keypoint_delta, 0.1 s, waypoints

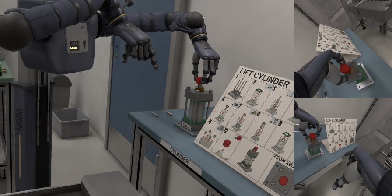R -7 173 1055, 14 97 22, 85 0 -53, 72, tips 15 -12 123, 15 106 124, 6 44 74, -10 40 66, -21 39 60. L 215 230 1181, 0 100 0, -46 0 89, 36, tips 15 -21 124, 24 -72 125, 6 -72 125, -10 -40 66, -21 -39 60. Base. Camera 427, 2 26 97, 100 -9 0

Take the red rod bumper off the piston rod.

R500500499504500499496500503t500500500i501500500m500500501r500500500l500500501 L501500500502500493494500508t500497500i500506500m500505500r500500500l500500499 B500500500
